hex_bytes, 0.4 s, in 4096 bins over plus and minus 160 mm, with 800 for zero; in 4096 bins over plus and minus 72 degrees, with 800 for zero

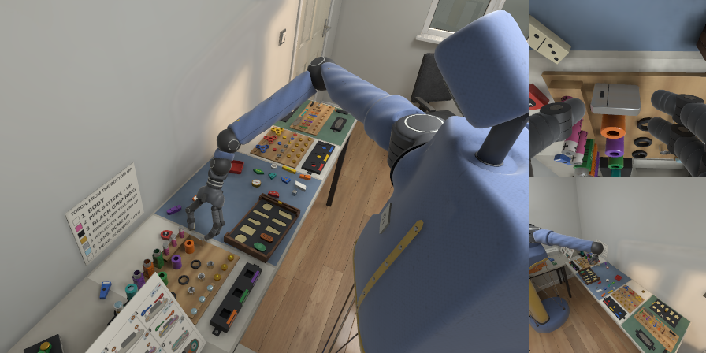R -170 1016 896, -25 86 -45, 88 0 -48, 64, tips 0 -44 176, 15 43 178, -15 43 178. Base. Camera 1901, 5 63 77, 100 -7 0

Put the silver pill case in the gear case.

8017F480F80E7C780493A800800800800800800800800800800800800
